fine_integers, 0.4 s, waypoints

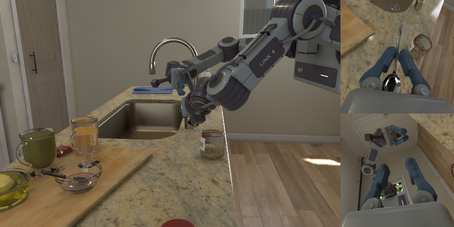R 500 -38 246, -11 98 -18, 2 -18 -98, 28. L 487 126 194, 15 -86 -49, -98 -18 0, 5. Base. Camera 552 923 409, -1 -97 -26, -100 2 -1
50010,-3778,24623,-17539,-976,761,2840,48679,12627,19443,17347,-14493,10163,464,0,0,0

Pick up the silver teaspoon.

50000,-3779,24612,-17539,-972,758,2840,48957,5239,23529,16405,-14540,10342,0,4,22,-1
